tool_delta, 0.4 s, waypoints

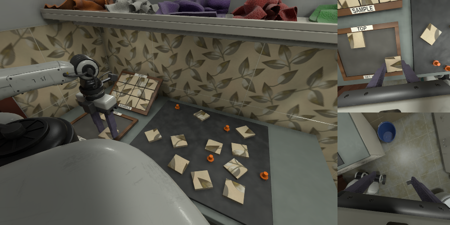R 477 258 -170, 0 100 0, 56 0 -83, 128. L -238 422 422, 1 100 1, 91 0 -41, 55. Base. Head 56 38. Camera 477, 0 61 79, 100 0 0

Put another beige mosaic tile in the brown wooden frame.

R500500499 L482489507500498503492 B500500500
